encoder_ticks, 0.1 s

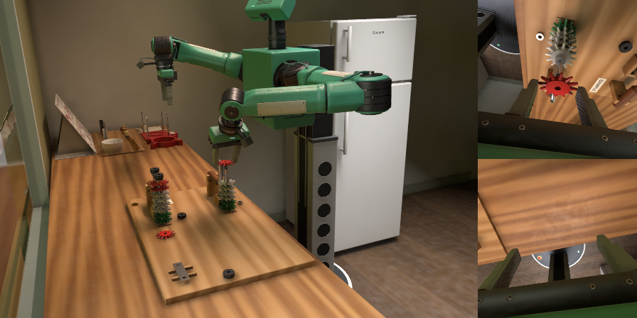R joints 107 32 -90 111 -73 94 -101, 493 -86 310, 0 0 -100, 0 -100 0, 110. L joints 66 94 -69 120 -66 75 -64, 411 408 189, 1 -45 -89, 100 5 -1, 55. Torso joints 686. Base. Camera 769 1620 580, -30 -91 -30, -94 33 -4
3270,2415,1028,3311,1219,3114,903,110,2799,3113,1268,3418,1298,2897,1325,55,686,0,0,2048

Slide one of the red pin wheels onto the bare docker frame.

3270,2415,1028,3311,1219,3114,903,110,2783,3112,1255,3417,1287,2874,1315,45,686,0,0,2048
